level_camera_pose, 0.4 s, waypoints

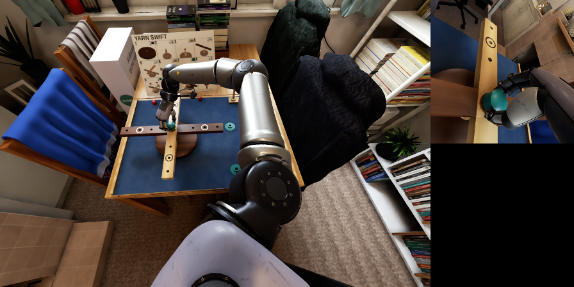R -187 529 403, 1 100 0, -50 1 -86, 25, tips 12 19 104, 21 58 105, 5 57 105, -8 36 47. Base. Head -52 59. Camera 665, 0 86 51, 100 0 0
R453632351501600500450501414025t500500500i500500500m500500500r500500500 B500500500 E500500

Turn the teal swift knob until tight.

R453632351500600499431499427011t504515496i499492498m500493498r500499501 E500496
